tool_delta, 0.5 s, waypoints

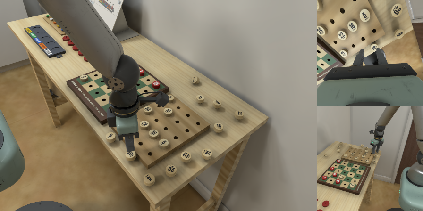R -59 517 422, 3 100 4, 17 3 -98, 37. Camera 588, 2 68 74, 100 -4 0

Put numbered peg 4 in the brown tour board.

R535589510496497519500
